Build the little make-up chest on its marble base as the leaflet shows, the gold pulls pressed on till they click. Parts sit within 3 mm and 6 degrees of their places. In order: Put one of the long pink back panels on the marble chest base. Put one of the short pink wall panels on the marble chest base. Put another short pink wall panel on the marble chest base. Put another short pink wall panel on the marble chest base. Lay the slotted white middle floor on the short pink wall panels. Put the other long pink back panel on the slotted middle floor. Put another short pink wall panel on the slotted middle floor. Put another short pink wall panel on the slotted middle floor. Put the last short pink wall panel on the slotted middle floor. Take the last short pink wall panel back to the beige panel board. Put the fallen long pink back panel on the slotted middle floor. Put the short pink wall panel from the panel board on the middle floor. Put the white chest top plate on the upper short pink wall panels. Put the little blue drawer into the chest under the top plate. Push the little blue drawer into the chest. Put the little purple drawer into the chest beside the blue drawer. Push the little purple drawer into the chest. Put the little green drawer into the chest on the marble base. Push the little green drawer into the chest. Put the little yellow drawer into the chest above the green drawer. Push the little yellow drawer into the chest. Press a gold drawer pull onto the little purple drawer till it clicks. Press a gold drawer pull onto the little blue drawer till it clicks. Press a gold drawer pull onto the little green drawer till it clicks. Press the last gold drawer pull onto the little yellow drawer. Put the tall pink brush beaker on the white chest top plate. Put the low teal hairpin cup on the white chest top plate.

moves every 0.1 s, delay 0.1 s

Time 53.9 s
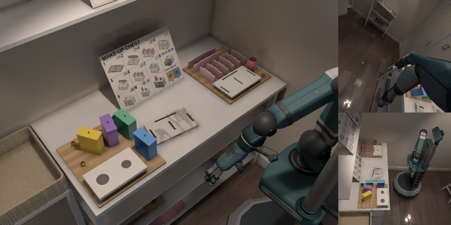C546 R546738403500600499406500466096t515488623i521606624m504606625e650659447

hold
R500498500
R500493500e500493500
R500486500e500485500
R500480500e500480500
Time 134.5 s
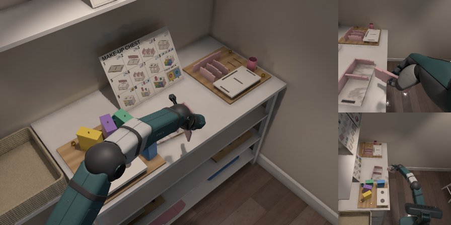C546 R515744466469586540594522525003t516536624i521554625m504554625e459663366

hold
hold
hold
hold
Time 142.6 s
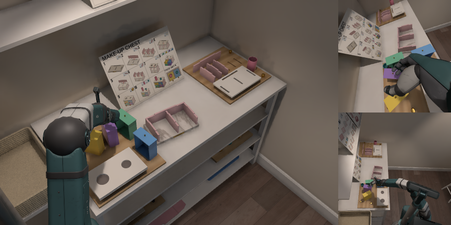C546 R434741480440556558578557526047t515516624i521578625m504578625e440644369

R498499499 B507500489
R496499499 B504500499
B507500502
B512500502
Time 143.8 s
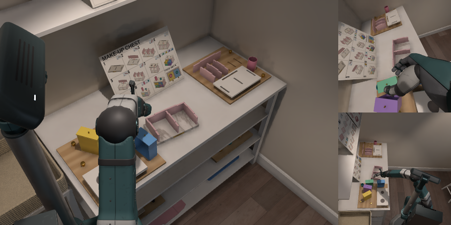C546 R463741489441556559578557525047t515516624i521578625m504578625e468644378

B552500506
B555500506
B558500507
B561500508
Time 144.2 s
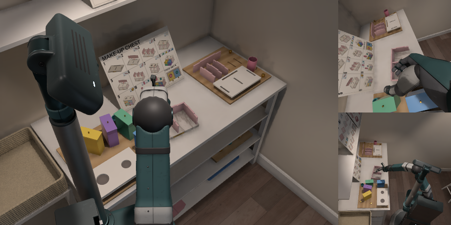C546 R482741497440556558578557526047t515516624i521578625m504578625e488644386

B564500508
B566500508
B568501508
B570501508
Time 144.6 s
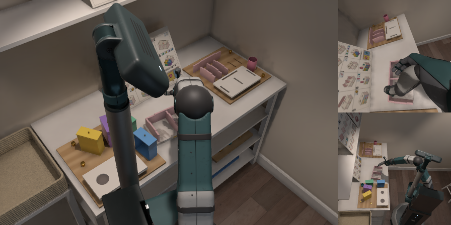C546 R505741508439555556577557528047t515516624i521578625m504578625e513644396

B571500507
B572500507
B573501509
B574501509
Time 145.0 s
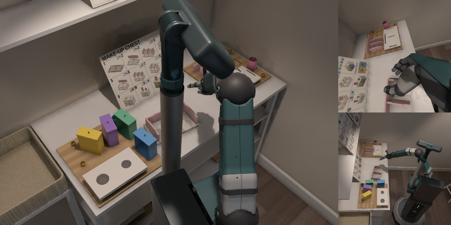C546 R530741520437555555577557530047t515516624i521578625m504578625e541644408

B573500507
B573500507
B573501509
B572501509
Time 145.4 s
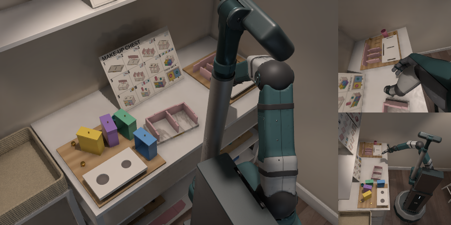C546 R555741533436555553576557532047t515516624i521578625m504578625e569644422

B571500507
B569500506
B567501508
B564501508
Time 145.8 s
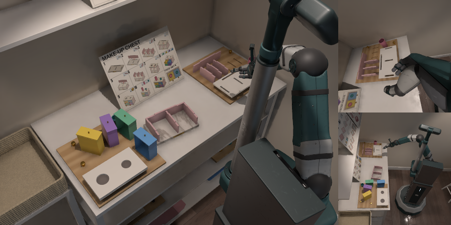C546 R580741547435555552575557534047t515516624i521578625m504578625e596644436

B562500506
B560500505
B556500507
B553500507
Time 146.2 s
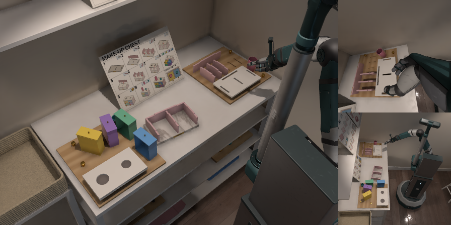C546 R601741559434555550574557535047t515516624i521578625m504578625e620644448

B550500506
B546500505
B542500505
B538500505
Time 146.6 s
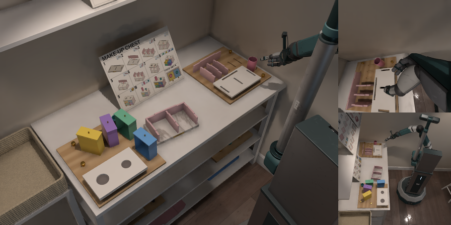C546 R617741568433555549574557536047t515516624i521578625m504578625e638644459

B534500504
B529500503
B524500503
B519500502
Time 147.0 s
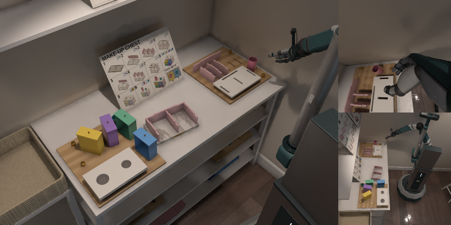C546 R627741575432555549573557537047t515516624i521578625m504578625e651644466

B515500502
B510500501
B505500500
hold
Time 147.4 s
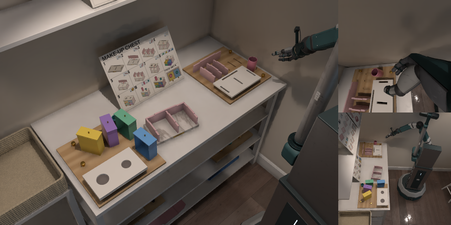C546 R631741578432555548573557538047t515516624i521578625m504578625e656644469

hold
hold
R500501500 B500500500
R498504498500502502500
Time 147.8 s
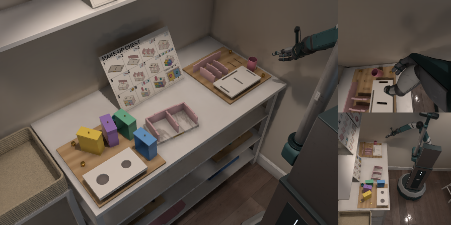C546 R631741578432555548573557538047t515516624i521578625m504578625e657644470

R495510496499504504500
R491519494497508508500
R486528491496512511500
R482535489496514514500
